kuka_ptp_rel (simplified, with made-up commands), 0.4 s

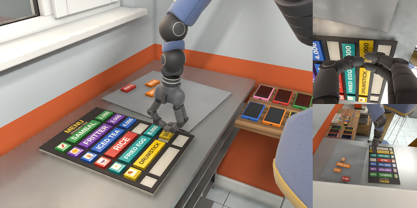R joints 47 119 -98 131 -37 -14 -40, 189 -683 51, 7 -2 -100, -70 71 -6, 0, tips 0 -13 159, 15 9 160, -15 10 160. Torso joints 787. Base. Camera 494 177 661, -26 -83 -49, -95 30 0

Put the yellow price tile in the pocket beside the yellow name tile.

PTP_REL {A1 0.02, A2 1.45, A3 2.01, A4 0.83, A5 -2.09, A6 1.36, A7 10.54}
GRIP(37.6)
SET_thumb({thumb_x 0.0, thumb_y -13.4, thumb_z 0.0})
SET_index({index_x 0.0, index_y 13.6, index_z 0.0})
SET_middle({middle_x 0.0, middle_y 12.2, middle_z 0.0})
